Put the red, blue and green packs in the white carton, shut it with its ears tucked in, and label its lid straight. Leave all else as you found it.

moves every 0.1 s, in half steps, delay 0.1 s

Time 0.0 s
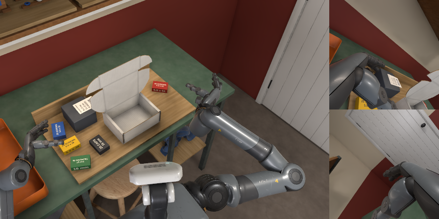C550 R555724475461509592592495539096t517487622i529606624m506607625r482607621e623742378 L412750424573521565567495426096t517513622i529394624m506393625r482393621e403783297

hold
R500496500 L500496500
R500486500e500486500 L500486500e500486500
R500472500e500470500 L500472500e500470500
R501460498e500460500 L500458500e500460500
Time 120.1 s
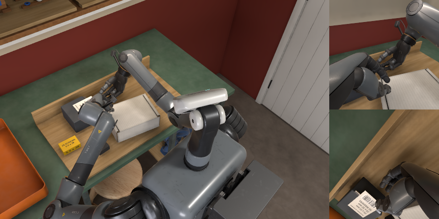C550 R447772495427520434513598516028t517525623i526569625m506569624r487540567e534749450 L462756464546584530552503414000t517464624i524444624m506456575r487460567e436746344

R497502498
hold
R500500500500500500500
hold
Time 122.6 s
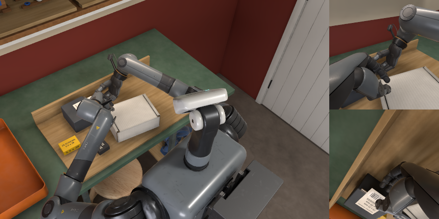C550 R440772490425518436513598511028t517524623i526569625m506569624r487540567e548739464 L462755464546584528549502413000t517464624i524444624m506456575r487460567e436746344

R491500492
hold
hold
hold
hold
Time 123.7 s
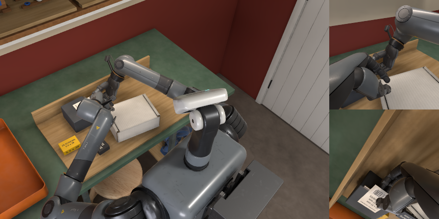C550 R439772489425518436513598511018t517529623i525564625m506564624r487540567e547740463 L462755464546584528549502413000t517464624i524444624m506456575r487460567e436746344

Rt500503500i500495500m500496500
Rt500503500i500495500m500496500
Rt500503500i500495500m500496500
Rt500503500i500495500m500496500
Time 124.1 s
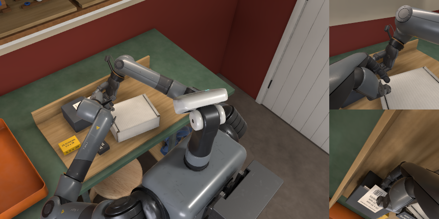C550 R439772489425518436513598511009t517532623i524558625m506559624r487540567e547740463 L462755464546584528549502413000t517464624i524444624m506456575r487460567e436746344

Rt500504500i499495500m500496500
Rt500504500m500496500
Rt500504500m500496500
Rt500504500m500496500
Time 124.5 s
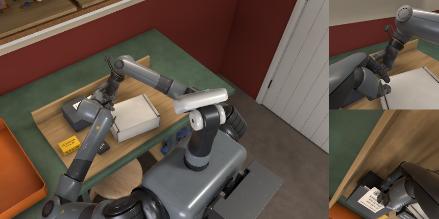C550 R439772489425518436513598511000t517536623i524553625m506554624r487540567e547740463 L462755464546584528549502413000t517464624i524444624m506456575r487460567e436746344

Rt500502500
Rt500503499i500497499m500499499r500500499
Rt501506498i500494498m500498498r500500497
Rt501507497
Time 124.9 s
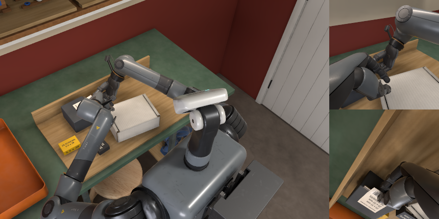C550 R439772489425518436513598511000t517538624i524552625m506552624r487540567e547740463 L462755464546584528549502413000t517464624i524444624m506456575r487460567e436746344

R500498500t501507498m500497499r500500497
R503488502r500500497
R507476504r500500497
R515466511r500500497
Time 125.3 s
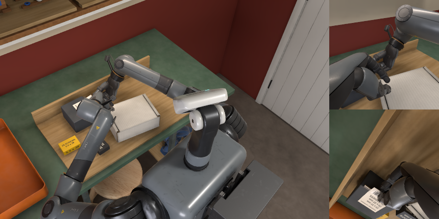C550 R439770489425518436513598512000t517538623i524551625m506552624r487540562e548739464 L462755464546584528549502413000t517464624i524444624m506456575r487460567e436746344

R521460515
R533454515503502495500r500500497
R547456507507506488500
R570470492510508483500
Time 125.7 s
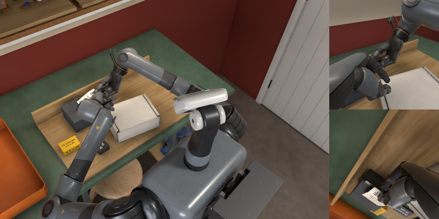C550 R445761492425521438516598513000t517538623i524551625m506552624r487540559e554737467 L462755464546584528549502413000t517464624i524444624m506456575r487460567e436746344

R589486478513508482500r500501498
R596492470513508482500
R595492465510508483500
R589488462510508483500r500502499
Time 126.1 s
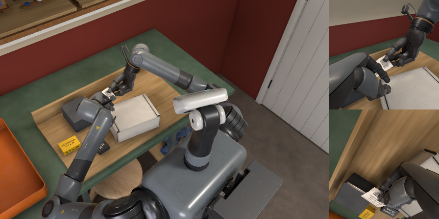C550 R464758488424537446531593521000t517538623i524551625m506552624r487541557e575738467 L462755464546584528549502413000t517464624i524444624m506456575r487460567e436746344

R588484461511508481500
R583484461511508481500
R574490464511506481500e564472493
R554504476508504486500
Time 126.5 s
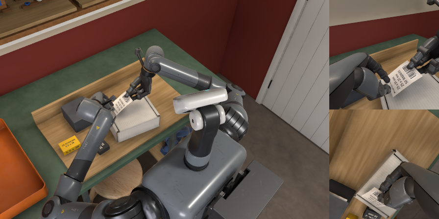C550 R483756480427552456545586526000t517538623i524551625m506552624r486543556e591733465 L462755464546584528549502413000t517464624i524444624m506456575r487460567e436746344

R534516485505502491500
R517514494
hold
hold
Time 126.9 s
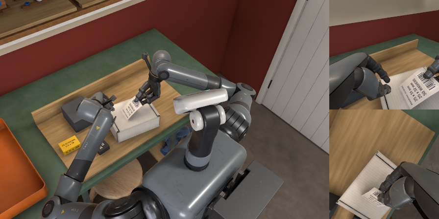C550 R490758477429557459550582529000t517538623i524551625m506552624r486543556e596732464 L462755464546584528549502413000t517464624i524444624m506456575r487460567e436746344

hold
R497510501 L513510505497502501500
R497522501500502500500 L525520512496502500500
R499526502 L531526518496500500500
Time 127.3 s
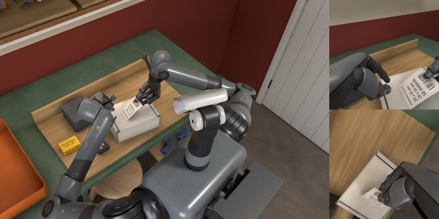C550 R490760477429557459550582528000t517538623i524551625m506552624r486543556e596733463 L464757465546585526548501412000t517464624i524444624m506456575r487460567e437746346

R499524502 L533528519496500500500
R499524502 L529532514
R499524502 L522534510
L517530507e510506503
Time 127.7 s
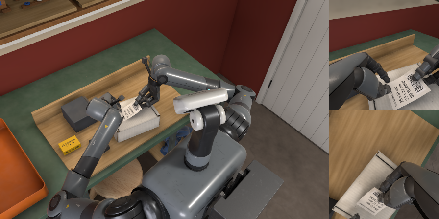C550 R489765478429557460550582528000t517538623i524551625m506552624r486543556e596735462 L470764469546585524548498412000t517464624i524444624m506456575r487460567e440748350

R500504500 L509524505
L503512502
hold
hold
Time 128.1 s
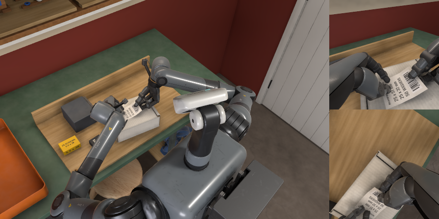C550 R489766478429557460550582528000t517538623i524551625m506552624r486543556e596735462 L472768470546585524548498412000t517464624i524444624m506456575r487460567e441749350

L500500500
L500504500
L501506498
L501506498
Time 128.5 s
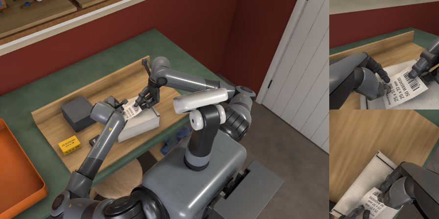C550 R489766478429557460550582528000t517538623i524551625m506552624r486543556e596735462 L472768470546585524548499412000t517464624i524444624m506456575r487460567e441749350

L500506500
L500506500
hold
L500506500
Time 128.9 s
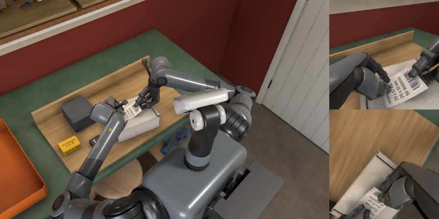C550 R489766478429557460550582528000t517538623i524551625m506552624r486543556e596735462 L472769470546585524548499412000t517464624i524444624m506456575r487460567e442749350

L500508500
hold
hold
hold
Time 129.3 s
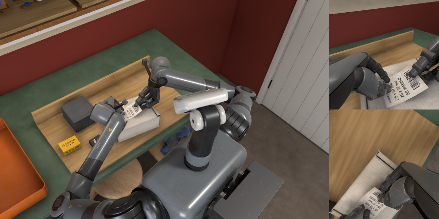C550 R489766478429557460550582528000t517538623i524551625m506552624r486543556e596735462 L472769470546585524548499412000t518463624i524444624m506456575r487460567e442749350

Rt500504499i500498499m500499499 Lt498500499
R498498499t501500500i500499500m500499500
R498496499t500499500i500501500m500501500
R499496502t500498500i500502500m500502500 Lt498500500
Rt500498500i500503500m500503500
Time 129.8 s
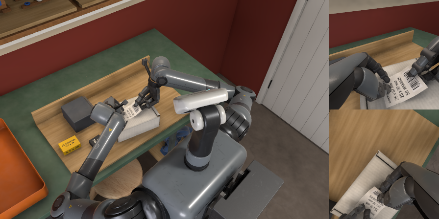C550 R489766478429557460550582528000t517537624i524552625m506553624r486543556e596735462 L472769470547585524548499412000t517464623i524444624m506456575r487460567e442749350

R499498502t500497500i500503500m500503500
R501496503t500494500i501513501m500508500r500499504 L499508502
Rt500496500i501512500r500497506 Lt497500501
Ri501510499r500498507
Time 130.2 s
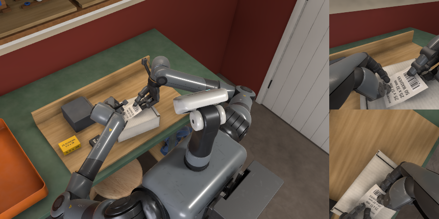C550 R489765478429557460550582528010t517533624i525560625m506560625r487542558e596735463 L472769470547585524548499412000t518463623i524444624m506456575r487460567e442749350

Ri500503499m500502500r500499506
R502500504i500498500r500500504
Rm500502500r500500503 Lt497501500
R502500504t500496500i500501500m500505499
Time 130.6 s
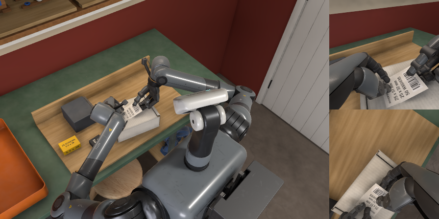C550 R489765478429557460550582528015t517531624i525565625m506562625r487540565e596735463 L472769470547585524548499412000t517463624i524444624m506456575r487460567e442749350

R511498509t500492500i501506500m500511499
R521494515m500511499 L499508502t497501499
R537488524m500511499 L501508503
R547484527
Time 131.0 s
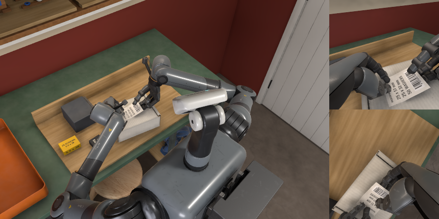C550 R491764479429557460550582528028t517525624i526569625m506569624r487540566e599733462 L472769470547585524548499412000t517462623i524444624m506456575r487460567e442749350

R548470528m500505500 Lt497502500
R543460525m500501500 L500508500
R533464519m500499501 Lt499502501
R521472515m500498501
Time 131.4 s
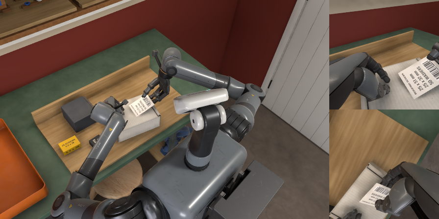C550 R502757485428557460550582528033t517524623i526570625m506576624r487540566e605728460 L472769470547585524548499412000t515463623i524444624m506456575r487460567e442749350

R511484509m500497501 L500508500t500503501
Rm500497500 Lt500503501
Rm500497500
Rm500497500 Lt500503501
